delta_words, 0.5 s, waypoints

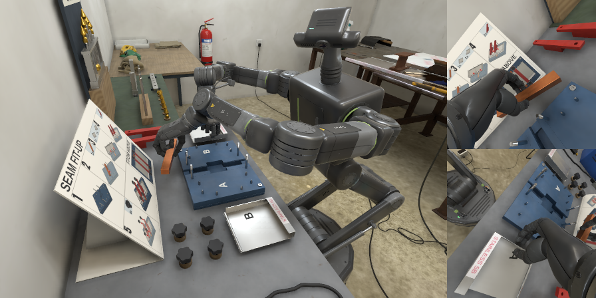R -39 495 893, -10 94 31, 29 33 -90, 15, tips 15 32 125, 24 62 126, 6 62 125, -10 40 66, -21 39 60. L -170 461 682, -14 99 -2, 99 14 0, 20, tips 16 -32 124, 23 -66 125, 6 -66 125, -10 -40 58, -21 -41 53. Base. Camera 1353, 1 55 84, 100 -2 0

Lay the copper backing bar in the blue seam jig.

R right 0 close 1t500500500i500500500m500499500r500500500l500500500 L right 39 up 43 away 2 tipnear 1 cw 21 close 15t502476490i499512496m500511496r500498498l500499499
